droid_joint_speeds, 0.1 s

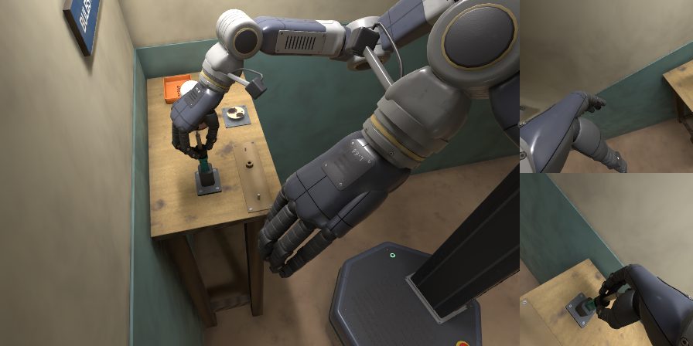R joints 66 43 -60 83 45 -68 -11, 545 -373 117, 0 1 -100, 99 13 0, 16, tips 15 30 124, 24 62 125, 6 61 125, -10 40 62, -21 40 56. L joints 6 82 -78 93 45 -98 79, 492 -50 274, 0 0 -100, -100 0 0, 96, tips 15 12 123, 21 -106 124, 4 -106 125, -13 -107 122, -28 -104 102. Torso joints 692. Base. Camera 628 101 619, -26 -57 -78, -91 42 0

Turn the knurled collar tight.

[-0.51, -0.31, 0.16, 0.29, -1.79, -0.56, 2.48, 0.98, 0.000, 0.000, 0.000, 0.000, 0.000, 0.000, 0.000, 0.000, 0.000, 0.000, 0.000, 0.000, 0.000, 0.000, 0.000, 0.00, 0.00, 0.00, 0.00, 0.00, 0.00, 0.00, 0.00, 0.000, 0.000, 0.000, 0.000, 0.000, 0.000, 0.000, 0.000, 0.000, 0.000, 0.000, 0.000, 0.000, 0.000, 0.000, 0.000, 0.000, 0.000, 0.00]
